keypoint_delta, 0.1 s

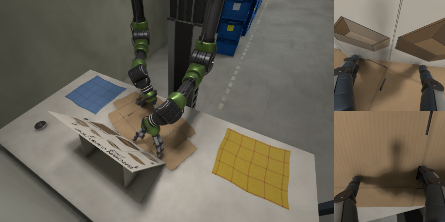R -101 671 586, -2 100 1, -72 -2 69, 126, tips 0 -73 146, 12 73 147, -12 73 147. L -103 648 347, -21 93 -31, -85 -2 52, 126, tips 0 75 146, 12 -74 147, -12 -74 147. Base. Camera 693, -1 76 66, 100 2 0

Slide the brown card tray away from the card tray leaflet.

R501493495497499505502499497t500504500i500498501m500497501 L500500500t500500500i500500500
